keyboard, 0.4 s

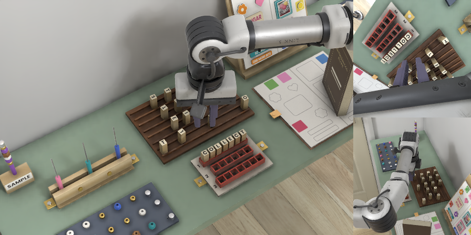R 36 938 718, 0 100 0, -100 0 -4, 19. Camera 1769, -2 79 61, 100 2 0

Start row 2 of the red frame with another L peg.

> a41 f8 w2 q29
